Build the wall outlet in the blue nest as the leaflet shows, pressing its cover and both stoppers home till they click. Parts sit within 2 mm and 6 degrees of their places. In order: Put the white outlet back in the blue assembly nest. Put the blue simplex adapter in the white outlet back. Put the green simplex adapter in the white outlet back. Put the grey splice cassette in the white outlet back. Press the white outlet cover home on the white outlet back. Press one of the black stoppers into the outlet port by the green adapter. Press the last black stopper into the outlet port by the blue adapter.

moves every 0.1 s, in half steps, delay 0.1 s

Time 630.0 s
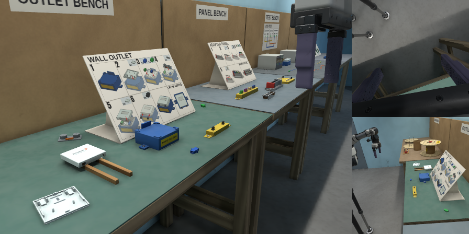C518 R554520355501599488429492430110e608488296

hold
R475508503503482508500e506486501
R439522507508454521500e500482504
R408532509511432529500e483492504
R394538512514420534500e469506504
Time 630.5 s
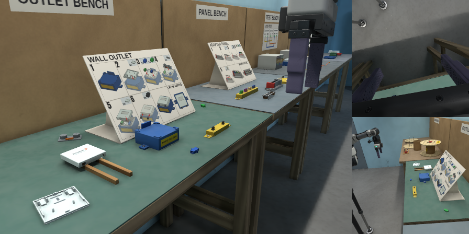C518 R546523356494599490446489417110e608486297

R388542513518416532500e459512507
R386544513521414529500e448518510
R384546513523414523500e440520513
R386546513526414519500e433526518
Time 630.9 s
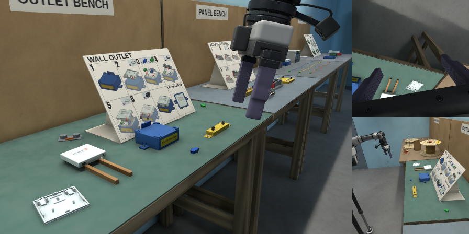C518 R523531358478597494504495400110e599487298

R388548513526416515500e431526522
R390548513527418511500
R390548513527418507500
R390550513528420505500e425542536
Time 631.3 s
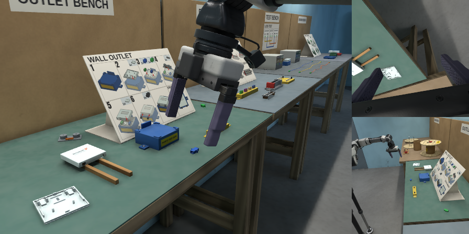C518 R503540360472596496553512416110e585493302

R390552511530420502500e427538542
R392552511530420500500
R392552511532420498500
R394554514535422494500e429546558
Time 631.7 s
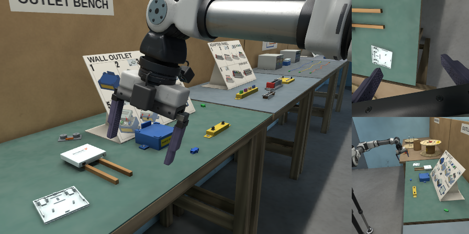C518 R478551363472596501591526469110e570501311

R394554512537422492500e434546563
R392550511540422489500e433542573
R394554512542422487500e434540581
R396558512542426483500e432536597
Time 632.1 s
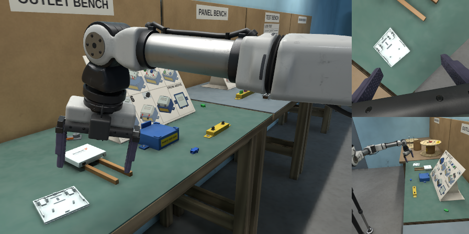C518 R456561365476596513594520528110e556510324

R414560512536440486500
R438560515525458491500
R464546512515476496500
hold
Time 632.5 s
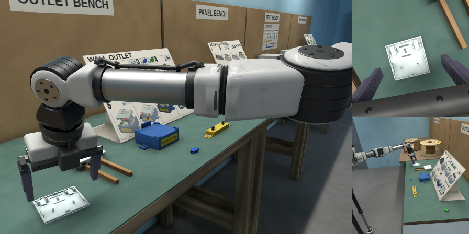C518 R441571367478594525579502562110e544516342

hold
hold
R498504500500500500500
R494520499
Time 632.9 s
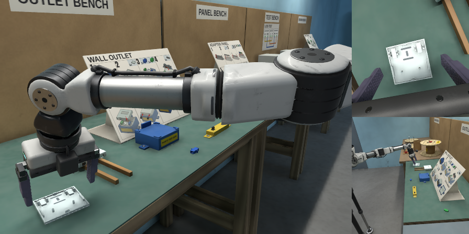C518 R439574368477594527576500565110e542518345

R492534501
R492538503500498500500
R493530507
R496518504
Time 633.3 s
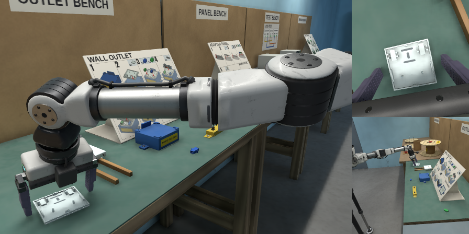C518 R438580368477594527576500565110e541520349

R498506502
hold
R500500500500500500460
R500500500500500500460
R500500500500500500460
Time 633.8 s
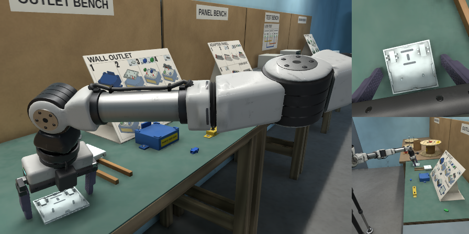C518 R437582368477594527576500565110e541521351

R500500500500500500460
R500500500500500500460
R500500500500500500490
R500500500500500500490
R500500500500500500490
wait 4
R500458500
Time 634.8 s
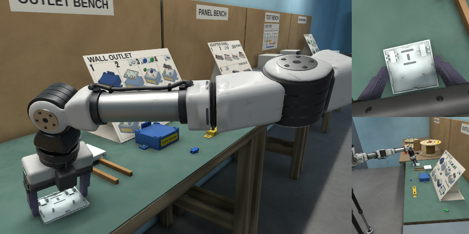C518 R437582368477594526576500565085e541521351

R500422500
R500430500
hold
hold
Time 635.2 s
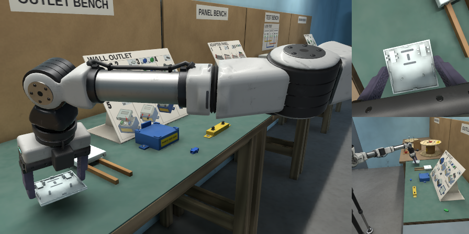C518 R437571368477594526576500565085e541516348

R498502500
hold
hold
R510482521487520505500e504484486
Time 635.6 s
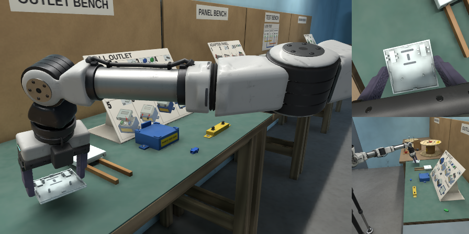C518 R437570368477594526576500565085e541516349

R523464543473540509500e505474476
R535450564462560512500e509464477
R541448575460572513500e504464484
R545458582460580513500e503468490
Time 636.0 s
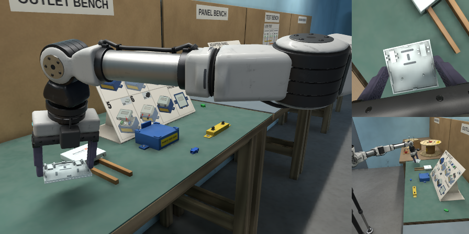C518 R441565376477596517589513544085e542512345

R544474586464584512500e500472498
R546486588469586510500
R546492588473588509500
R548494588475588507500e495484509
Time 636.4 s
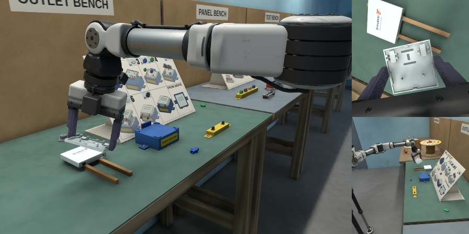C518 R450559393474597505595526482085e542506344

R548498588475588503500
R548500590478588499500
R548504588478590495500
R546504588479590489500
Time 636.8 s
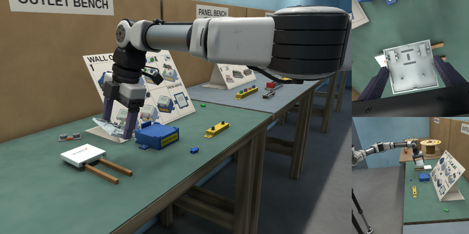C518 R460558412474597504564520426085e540503348

R546504586478588483500
R544506586479586475500
R545508582477584469500
R543512578478580461500
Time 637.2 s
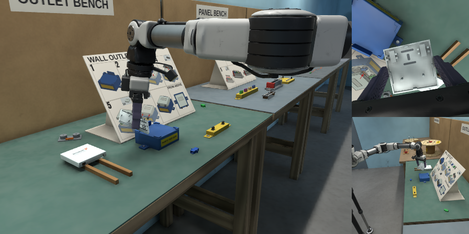C518 R469559430488599502508503400085e536503361

R540514573479574455500
R533516560483562456500e499498649
R526514549487550460500
R518512534490538469500
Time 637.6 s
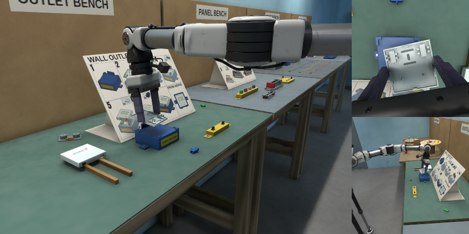C518 R477562445516598487456496410085e533504390

R514520522492524481500
R505522507495510491500
R500514500
hold
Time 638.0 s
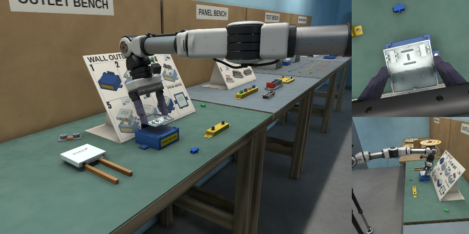C518 R480565450528593478440500420085e537506410

hold
R507506493500500502500
R512512485500500504500
R508522487497500506500
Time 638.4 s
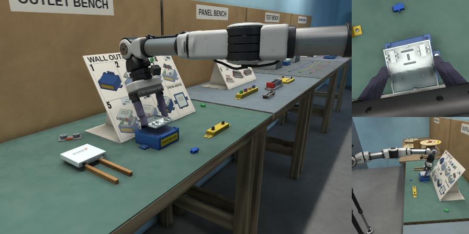C518 R480566449528593478440499420085e536507409

R500526498496500504500
R498522504
R498512502498500502500
R498506502
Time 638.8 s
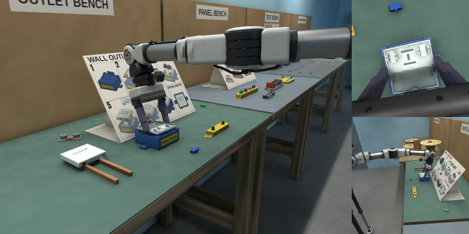C518 R481570448526593476440496420085e535509405

R500504504
R500504504504500496500
R500504504509500495500
R500506502
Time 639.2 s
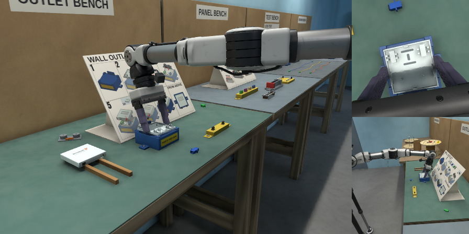C518 R481571448526593476440496420085e536509405

R498506500
R498504500
hold
hold
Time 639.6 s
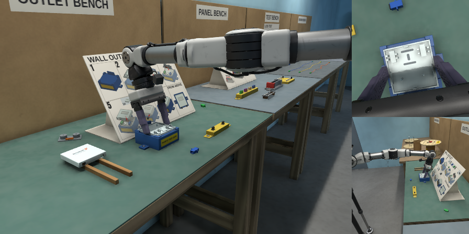C518 R481572448528594479440500420085e535510405

R500504500500500500514
R500504500500500500510
hold
hold
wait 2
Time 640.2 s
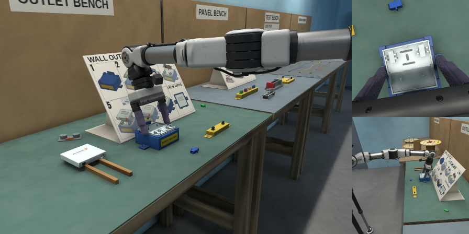C518 R481572448528594479440500420095e535510405

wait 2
R497476506
R493450507500500502500
R500452502507500511500
R509476493512500520500e482474397
R516490486515500524500e484478377
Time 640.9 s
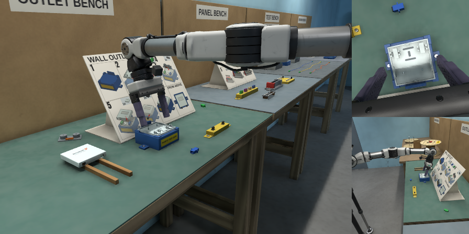C518 R481565449525595480440499420095e535507402

R518492488517500524500
R520492488519500526460
R531490477521500531460
R546490467524500537460
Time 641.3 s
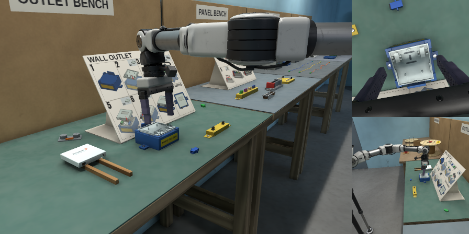C518 R484563447510599490440498420095e533503379

R557488460526500537500
R574492452521500529460e542496368
R585502444516500518469e546502381
R585528442515500512500
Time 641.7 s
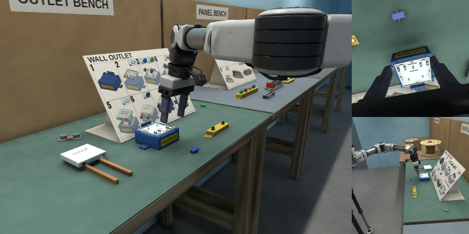C518 R494561440484599505441495419071e539503351

R575550448517500508500e556540404
R550564468513500506500
R526560485510500503500
R508540497504500502500
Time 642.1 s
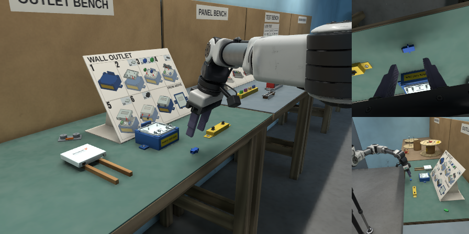C518 R511570428474595517442499419048e549509332

hold
hold
hold
R494518503
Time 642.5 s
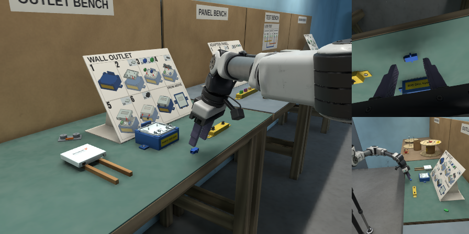C518 R512575428473594519442500419048e551513331

R487536507
R487540507
R489530505
R496518504
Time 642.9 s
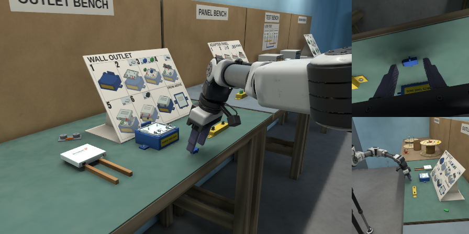C518 R510580429473595519442500419048e550516332

hold
hold
R500498500500500500460
R500500500500500500460e498492500
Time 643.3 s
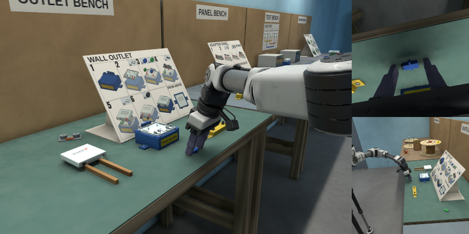C518 R509582429473595519442500419048e550518333

R500500500500500500460
hold
hold
R500500500500500500466
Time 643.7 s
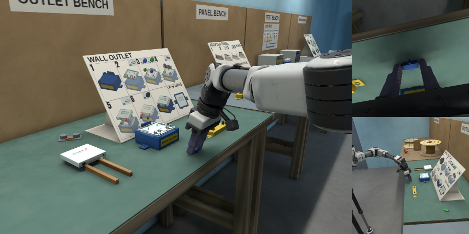C518 R509582429473595519442500419030e549516333

hold
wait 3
R500472500
R500442500
R500414500
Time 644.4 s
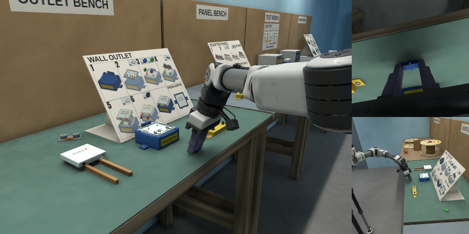C518 R509581429473595519442500419030e549516333

R500404500e496448500
R498418500e498454496
R500442500e498466500
R500472500
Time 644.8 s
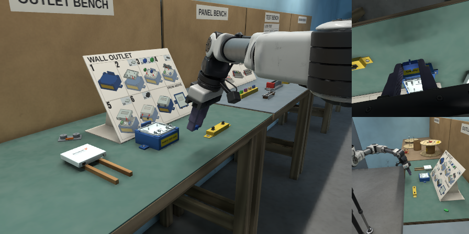C518 R509563429473595519442499419030e549507332

hold
hold
hold
hold
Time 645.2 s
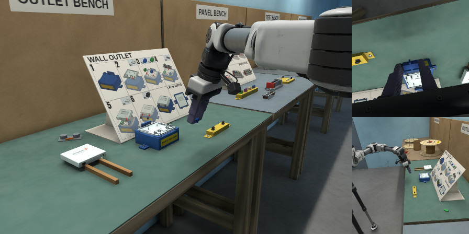C518 R509559429473595519442500419030e549505332

B508502498
B521505494
B536509490
B548512486
B556514484
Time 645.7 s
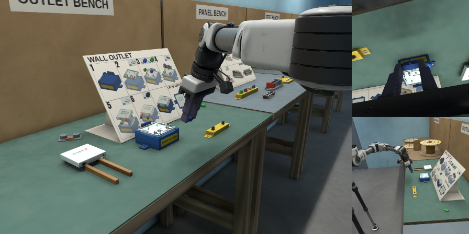C518 R503559432473594519440499420030e541505334

B560515482
B559515483
B554514484
B545511487
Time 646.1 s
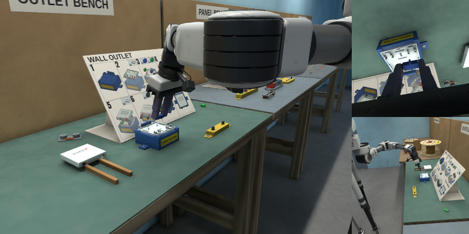C518 R484559439475595520437500422030e515505341

B533508490
B519505494
R502496500
hold
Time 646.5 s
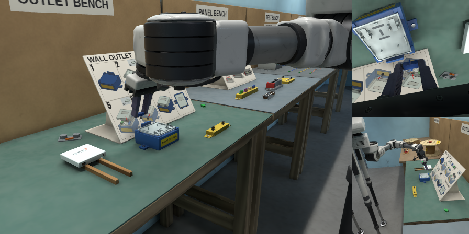C518 R468560447476595521434500425030e499505346

hold
hold
hold
hold
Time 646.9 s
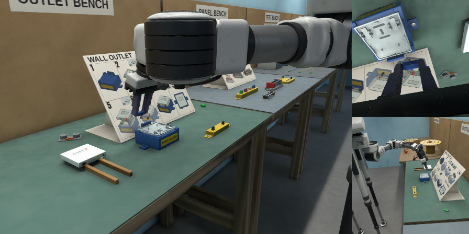C518 R469559447475595521434500425030e499505346

hold
R514500502500472496500
R528498505499440490500
R538498506501420488500e479494538
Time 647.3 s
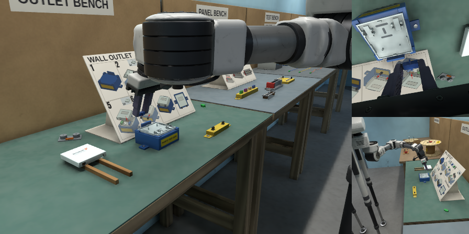C518 R470559447475595518444501417030e498505347

R539500507503412488500
R542502505507410491500e481500538
R543504507507408491500e481504540
R541504507503408494500e480502550
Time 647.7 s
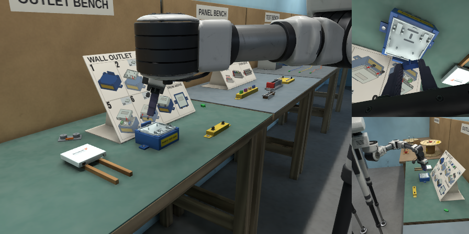C518 R478559448474596505503506400030e494504355

R541506507496406498500e477502562
R541510507490408501500e477470576
R538514506483414504500e480442586
R528524505483438506500e487440575
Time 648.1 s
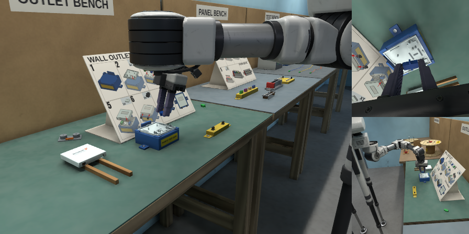C518 R486560449477597489557504418030e490503367

R516532502489464505500e494472550
R506522499496484502500
hold
hold
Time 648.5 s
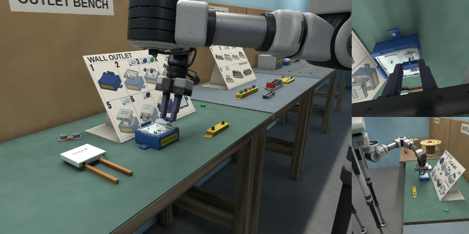C518 R489565450480594474580500440030e488496378

R500500502
R500502502
R500508500505500507500
R500512498509500511500
R502514496510500515500
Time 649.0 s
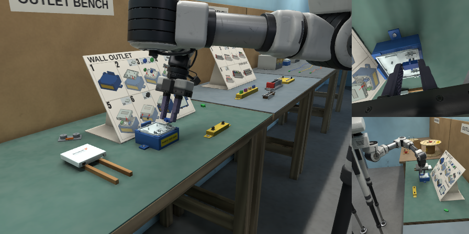C518 R489566450478594475580502440030e488496378

R502514496511500513500
R502512498507500509500
R502508500
hold
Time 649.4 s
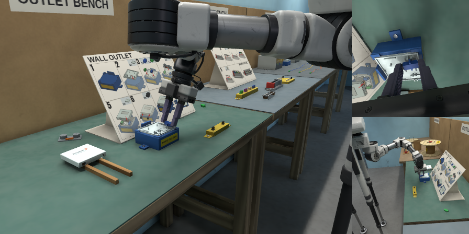C518 R490569449470593481579514440030e489497375

R502504502
R500504504498500496500
R498502504495500491500
R498502502490500485500
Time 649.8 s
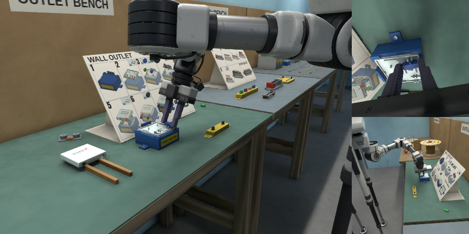C518 R490570450471594480579512440030e488498375

R500504500486500482500
R500506500
R500506500496502496500
Re500496500
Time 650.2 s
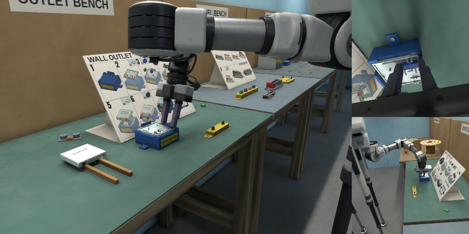C518 R490570450480594474580500440030e488499378

hold
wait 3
R500502500500500500515
R500502500500500500508
hold
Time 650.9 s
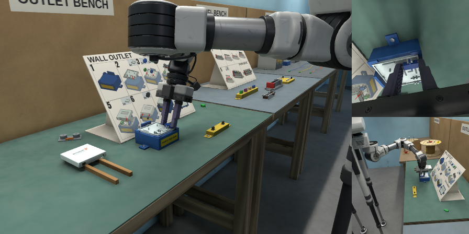C518 R490571450480594474580500439030e488498379

hold
hold
hold
hold
